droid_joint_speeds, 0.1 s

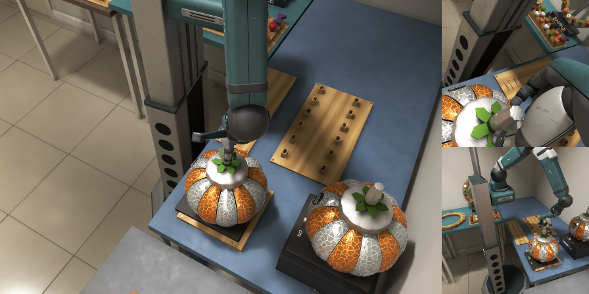R joints 62 48 102 61 -170, 226 -354 253, -5 -12 -99, -34 93 -10, 24, tips 16 20 124, 16 74 125, 6 44 74. Torso joints 935. Base. Camera 419 -864 978, -23 56 -79, 92 38 0

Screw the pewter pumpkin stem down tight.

[-0.01, -0.49, 0.87, -1.37, 0.01, 0.75, 0.000, 0.000, 0.000, 0.000, 0.000, 0.000, 0.000, 0.000, 0.000, -0.001, 0.000, 0.000, 0.00]
